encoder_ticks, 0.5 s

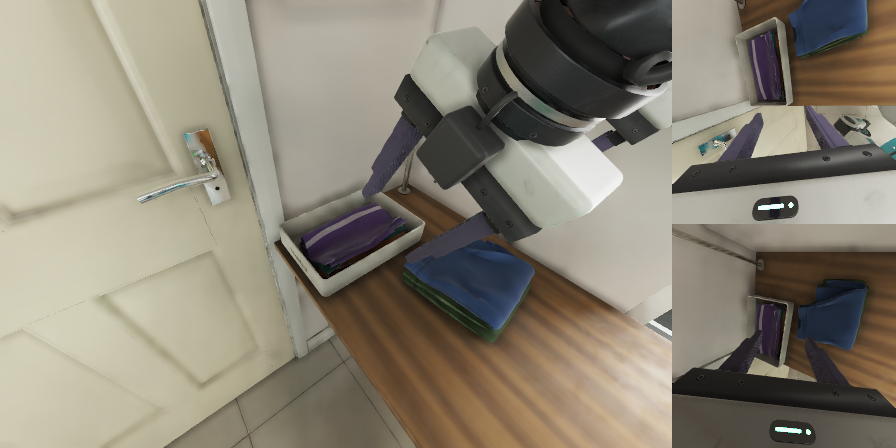R joints 129 62 -104 101 -68 78 -84, 501 -250 280, 35 32 -88, -73 -50 -47, 80. L joints 133 -9 -91 88 -71 99 39, 373 -69 279, 42 22 -88, -71 -52 -47, 80. Torso joints 273. Base. Head 0 42. Camera 153 0 469, 74 0 -67, 0 -100 0
3510,2749,869,3203,1280,2937,1088,80,3561,1949,1008,3053,1240,3176,2487,80,273,0,0,2048,2048,2526

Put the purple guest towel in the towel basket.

3511,2748,870,3201,1281,2941,1087,80,3564,1947,1009,3050,1241,3179,2486,80,273,0,0,2048,2047,2526
